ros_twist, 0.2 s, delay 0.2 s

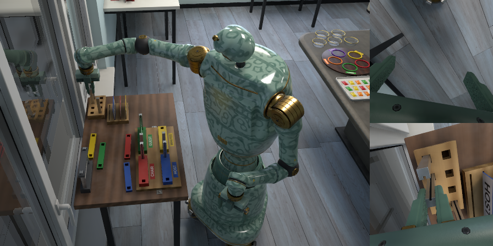R 444 -664 888, 0 0 -100, -82 57 0, 13. L 317 233 685, 0 0 -100, -18 98 0, 110. Base. Camera 1097 775 2029, -50 -55 -67, -75 66 2

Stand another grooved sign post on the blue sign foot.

right_twist: {linear: {x: -0.001, y: 0.004, z: 0.187}, angular: {x: 0.00, y: 0.00, z: 0.00}}
right_gripper: {position: 0.000}
left_twist: {linear: {x: 0.000, y: 0.000, z: 0.000}, angular: {x: 0.00, y: 0.00, z: 0.00}}
left_gripper: {position: 0.110}
cmd_vel: {linear: {x: 0.000, y: 0.000}, angular: {z: 0.00}}
